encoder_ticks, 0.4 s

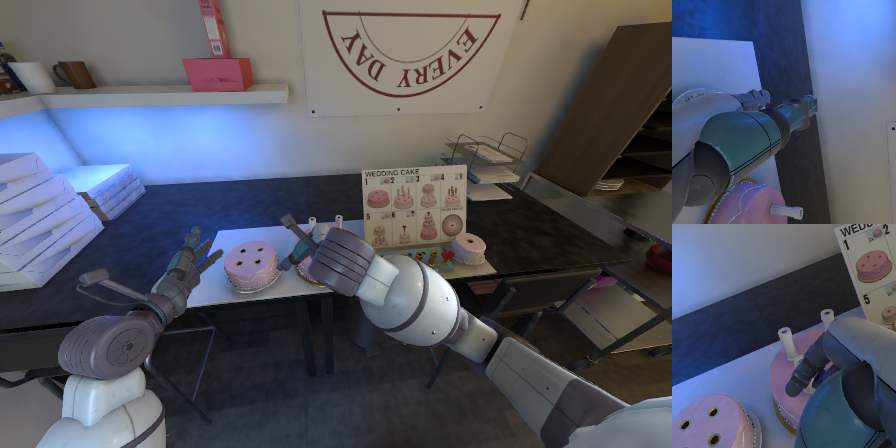R joints 51 31 -38 140 9 -101 111, 610 -56 1068, 45 56 -70, 72 -68 -9, 49, tips 21 11 153, 21 105 155, 9 55 93. L joints 25 12 -1 133 40 -61 106, 643 90 1105, 43 -89 13, -78 -30 55, 56, tips 89 -108 107, 47 -179 117, 8 -190 126. Torso joints 493. Base. Head -18 37. Camera 190 -27 1473, 75 -25 -61, -32 -95 0
2625,2397,1616,3640,2151,895,3310,49,21,11,153,21,105,155,9,55,93,2328,2188,2033,3565,2502,1355,3251,56,89,-108,107,47,-179,117,8,-190,126,493,0,0,2048,1839,2473

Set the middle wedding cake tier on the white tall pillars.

2624,2397,1617,3640,2151,897,3310,49,21,10,153,21,105,155,9,55,93,2301,2178,2011,3603,2401,1336,3486,56,88,-108,107,47,-181,115,8,-194,120,493,0,0,2048,1840,2473
